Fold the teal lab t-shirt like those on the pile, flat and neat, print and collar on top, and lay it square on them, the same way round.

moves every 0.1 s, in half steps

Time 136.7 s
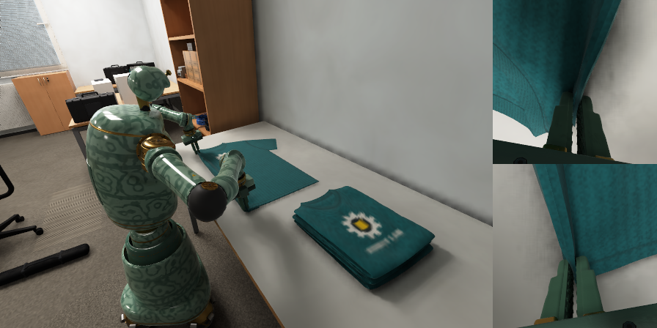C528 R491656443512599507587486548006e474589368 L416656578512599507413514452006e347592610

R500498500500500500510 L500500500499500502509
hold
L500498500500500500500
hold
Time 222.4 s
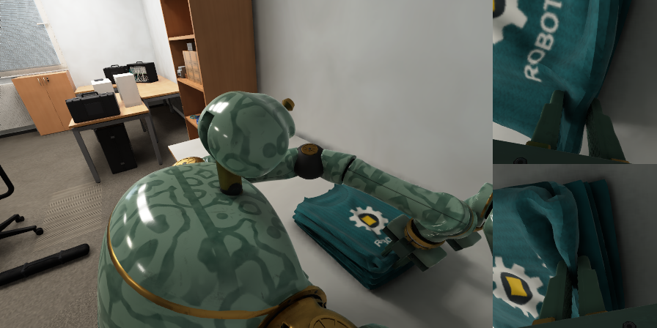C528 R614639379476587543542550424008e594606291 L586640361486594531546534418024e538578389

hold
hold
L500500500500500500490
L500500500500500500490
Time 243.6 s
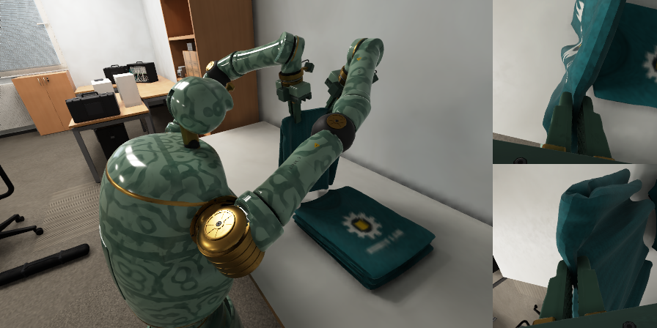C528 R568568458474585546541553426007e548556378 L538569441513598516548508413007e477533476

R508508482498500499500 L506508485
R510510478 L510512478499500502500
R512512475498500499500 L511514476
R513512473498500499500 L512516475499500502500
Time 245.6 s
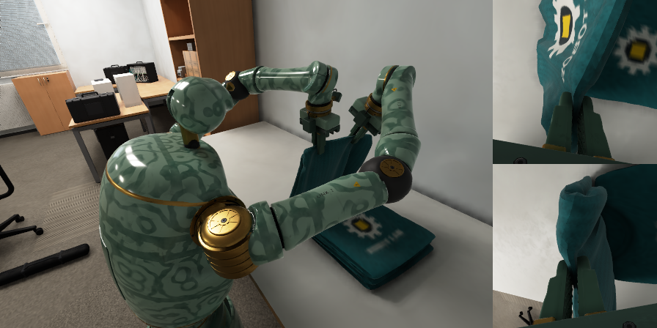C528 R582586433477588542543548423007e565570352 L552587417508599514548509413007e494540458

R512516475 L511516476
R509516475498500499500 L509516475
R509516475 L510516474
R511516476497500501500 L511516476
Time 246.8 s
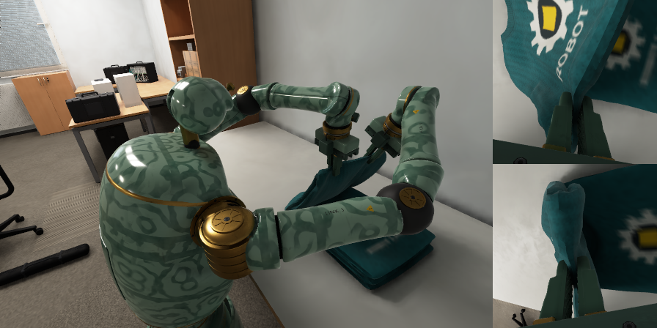C528 R590597418478589540543546422007e569578339 L560598403507599513548508413007e502550445

R503504490498500499500 L502506492e507512495
L500502496e504510500
hold
hold
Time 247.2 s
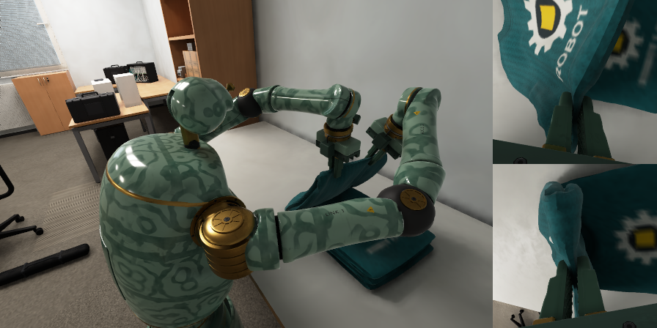C528 R591597418478589539543545422007e569578338 L560599403507599513548508413007e503552444

R498498499
hold
hold
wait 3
L497498501
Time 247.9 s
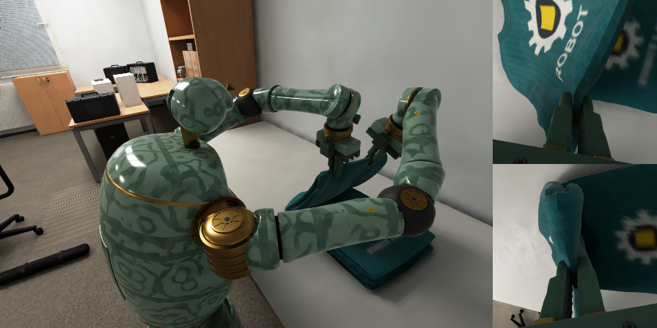C528 R591597418478589539543545422007e569578338 L560599403507599513548508413007e503552444

R497498501 L498498503
R495498504 L497498505 B500498500
R494498506 L494498506 B500497500
R496498507 L494500506 B500495500
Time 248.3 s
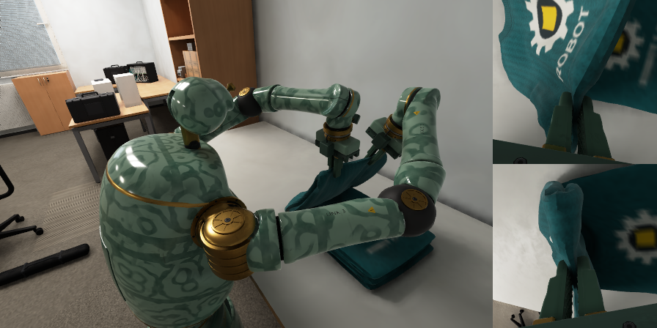C528 R590597418478589539543545422007e569578338 L560599403507599513548508413007e503551445

R494498510 L493498508 B500494500
R491498511 L493498512 B500493500
R490498513 L492498514 B500493500
R489498515 L489500515 B500492500
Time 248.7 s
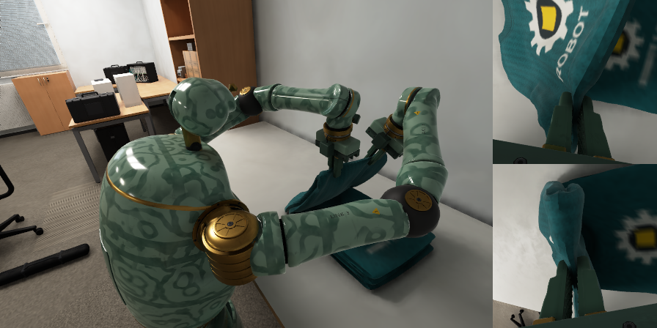C528 R590597418478589539543545422007e570578338 L560599403507599513548508413007e504551446

R490498517 L488498516 B500490500
R490498517 L488498516 B500489500
R487498518 L489498519 B500488500
R486498520 L487498523 B500488500
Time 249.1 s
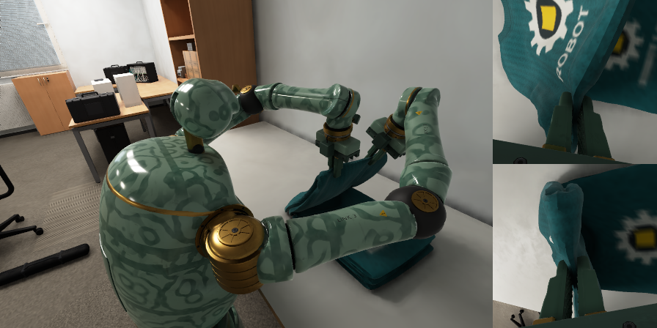C528 R590597418478589539543545422007e572578337 L560599403507599513548508413007e505550447

R486498522 L486498522 B500487500
R486498524 L485498523 B500486500
R486498524 L485498523 B500485500
R485498526 L485498526 B500485500
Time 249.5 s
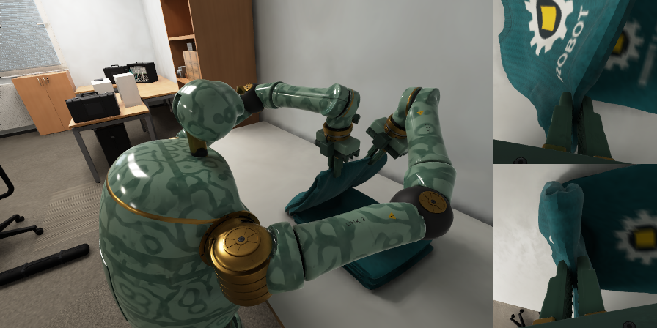C528 R590597418478589539543545422007e574578336 L560599403507599513548508413007e505549447

R484498528 L484500528 B500484500
R482498529 L483498530 B500484500
R482498529 L482498529 B500483500
R483498530 L482498529 B500483500
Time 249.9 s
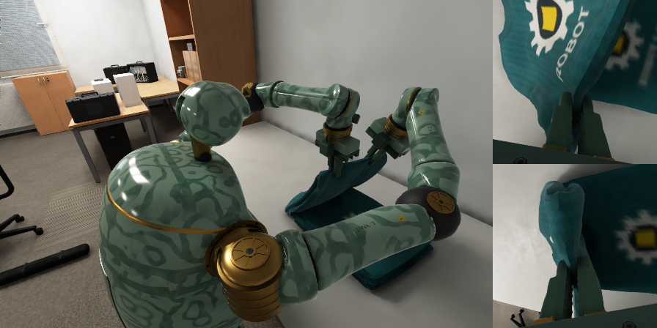C528 R590597418478589539543545422007e576578335 L560599403507599513548508413007e506548448

R483498530 L482498529 B500482500
R483498530 L483498530 B500482500
R482498529 L482498531 B500482500
R481498530 L482498531 B500483499
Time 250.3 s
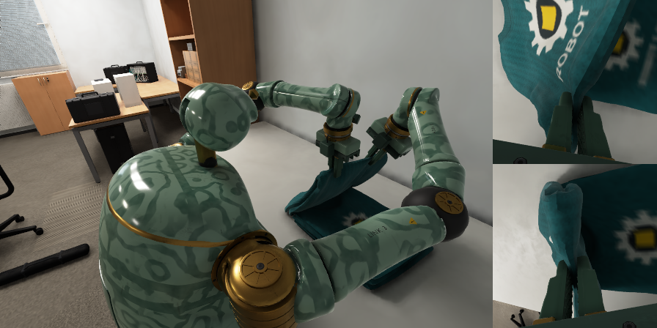C528 R590597418478589539543545422007e578577334 L560599403507599513548508413007e506548448

R482498531 L481498530 B500483500
R482498531 L482498529 B500482500
R483498530 L483498530 B500482500
R484498528 L484498528e484506528 B500483500
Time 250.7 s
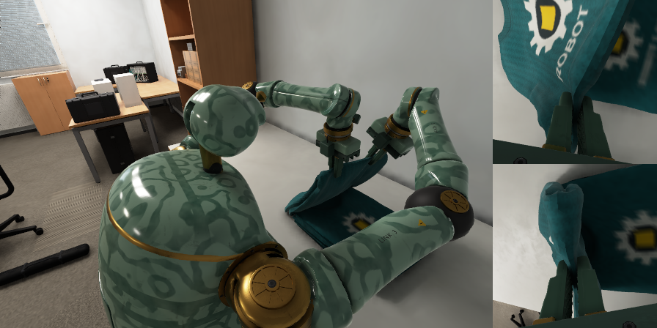C528 R591597418478589539543545422007e579576333 L560599403507599513548508413007e506548447

R482498529 L482498529e485506526 B500483500
R482498529 L482500529 B500483500
R484498525 L483500527 B500484500
R485498526 L485500526 B500485500
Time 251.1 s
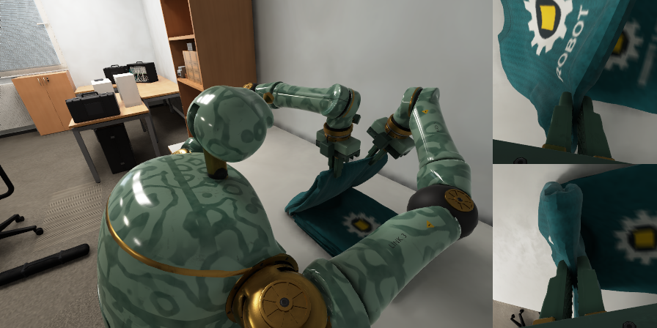C528 R591597417478589539543545422007e580575332 L560599403507599513548508413007e505549447

R484498528 L485498526 B500485500
R486498524 L485498523 B500486500
R486498522 L486498522 B500487500
R486498522 L486498522 B500487499
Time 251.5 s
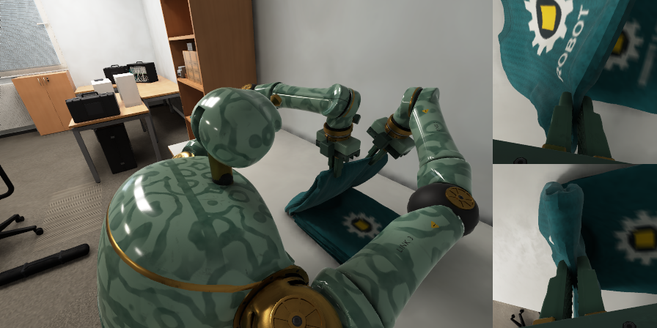C528 R590597418478589539543545422007e580574332 L560599403507599513548508413007e504549446

R486498522 L487498520 B500488500
R490498517503500499500 L488498516 B500489500
R490498517 L490498517 B500490500
R491498516 L491498516 B500491500
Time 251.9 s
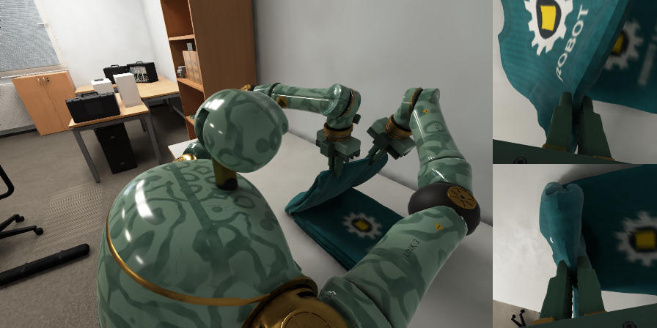C528 R591597418478589540543546422007e579573331 L560599403507599513548508413007e504549445

R490498513 L490498513 B500492500
R491498511 L491498511 B500493500
R492498509 L492498509 B500494500
R493498508 L495498509 B500495500
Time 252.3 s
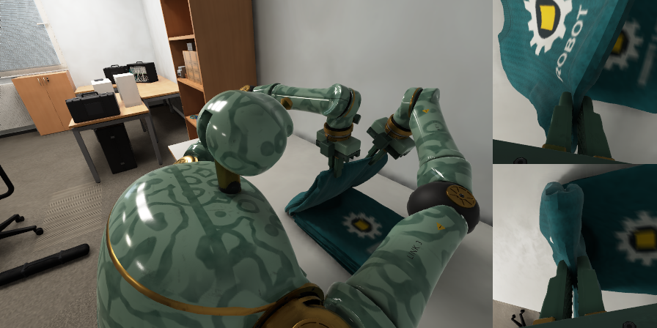C528 R590597417478589540543546422007e579573331 L560598403507599513548508413007e503550444

R497498505500500500500 L496498507 B500496500
R498498503 B500497500
L497500501
L497500501500498500500
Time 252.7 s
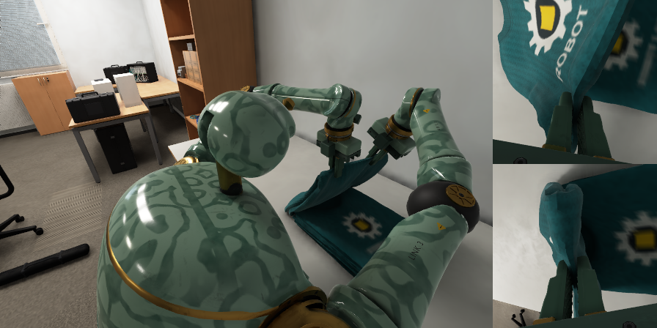C528 R591597417478589540543546422007e579572331 L560599402507599513548508413007e503550444

hold
L498498499
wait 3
R502502497 L500502496502500501500
R504506493 L502504492503500502500
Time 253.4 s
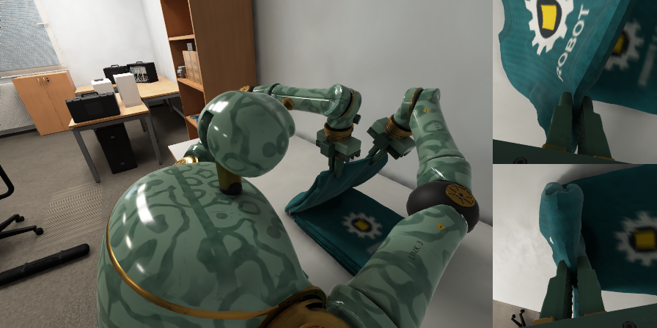C528 R591597417478589540543546422007e579573331 L560599402507599513549508413007e503550443

R506510490 L504508489503500502500
R506512485 L506512485503500502500
R508516482502500501500 L510516483503500502500
R512518479 L512518479504500505500
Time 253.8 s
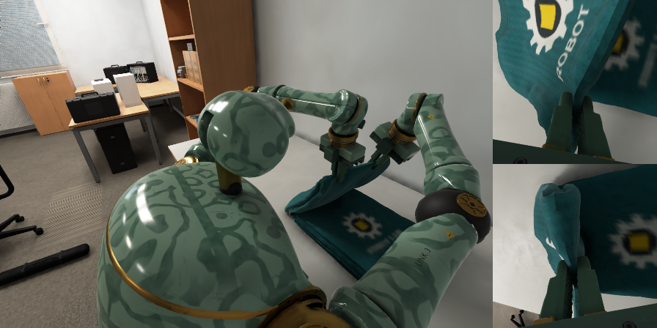C528 R592600415478589540543546422007e582576327 L562601400505599516548512413007e507550441

R512520479 L512520479504500505500
R510520478502500501500 L510520478505500503500
R510520478 L510520478505500503500
R512520479502500501500 L512520479505500503500
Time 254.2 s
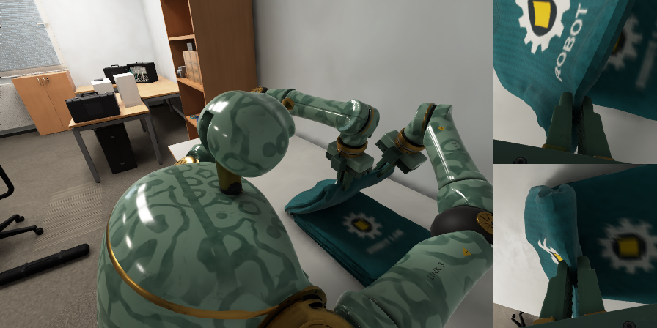C528 R595605411478588542543547423007e586580322 L564606395502598520548517414007e512550435

R512520479 L512520479505500503500
R510520478 L512520479505500503500
R510520478502500501500 L510520478503500502500
R512522479 L512520479503500502500
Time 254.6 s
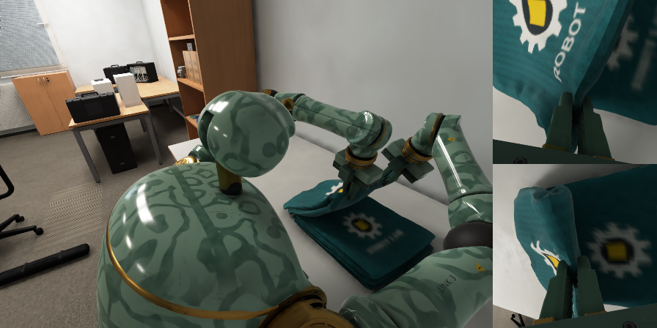C528 R598609406477588542542548423007e589584317 L567611391499597523548521414007e517552430

R512520479 L512520479505500503500
R512520479 L512518479506500501500
R512520479 L510518478506500501500
R512520479502500501500 L512520479505500503500
